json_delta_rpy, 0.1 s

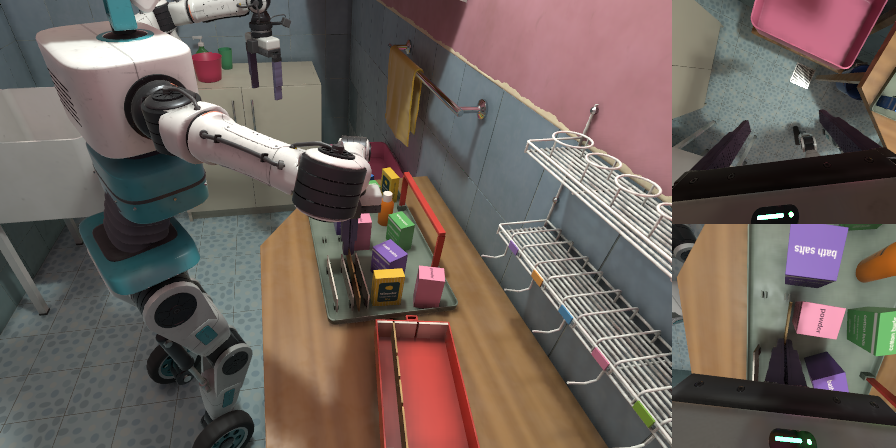R 344 -357 50, 0 0 -100, 84 -55 0, 2. L 521 257 226, 0 0 -100, 0 -100 0, 128. Base. Camera -160 -888 687, 52 60 -61, 76 -65 2

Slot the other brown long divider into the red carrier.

{"right": {"position": {"x": 0.2, "y": 0.0, "z": 15.3}, "grip": 0.00}}
